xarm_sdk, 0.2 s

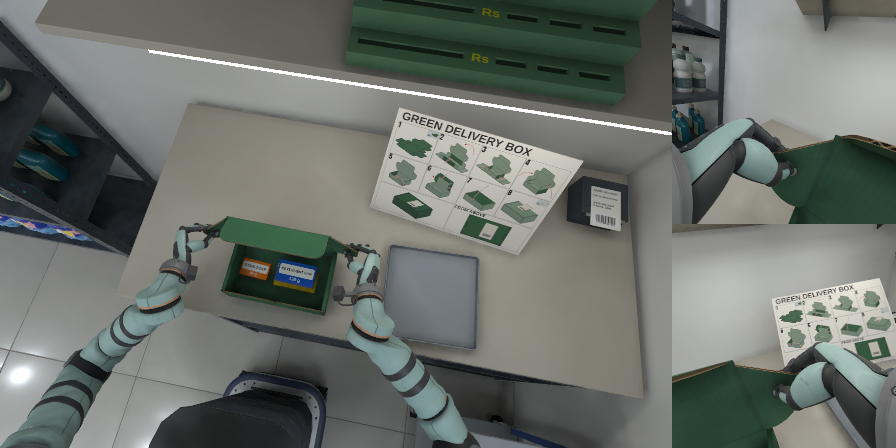R 557 -182 1028, 49 67 -56, 82 -57 3, 0, tips 11 36 103, 18 43 105, 1 47 105. L 547 129 1028, 66 -55 -52, -66 -75 -5, 0, tips 11 -33 104, 18 -41 105, 1 -44 105. Base. Camera 314 -193 1861, 34 6 -94, 19 -98 1
right.set_servo_cartesian([557.3, -181.9, 1028.5, 176.9, -55.8, 57.6])
right.set_gripper_position(0)
right.move_thumb(10.7, 35.7, 102.8)
right.move_index(17.6, 42.9, 104.9)
right.move_middle(1.0, 47.4, 105.1)
left.set_servo_cartesian([547.3, 128.6, 1027.6, -174.2, -58.8, -46.3])
left.set_gripper_position(0)
left.move_thumb(11.2, -32.8, 103.9)
left.move_index(18.1, -40.6, 105.0)
left.move_middle(1.2, -43.5, 105.0)
base.move(0.0, 0.0, 0.0)

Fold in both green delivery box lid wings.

right.set_servo_cartesian([546.5, -173.8, 1027.3, 173.4, -58.4, 46.7])
right.move_thumb(18.1, 68.2, 81.4)
right.move_index(15.3, 18.5, 89.6)
right.move_middle(4.0, 33.6, 97.5)
left.set_servo_cartesian([538.6, 116.5, 1023.8, -169.2, -61.7, -40.7])
left.set_gripper_position(3)
left.move_thumb(18.8, -69.5, 79.5)
left.move_index(14.1, -15.3, 89.5)
left.move_middle(4.7, -31.7, 97.9)
base.move(0.1, -0.1, 0.0)
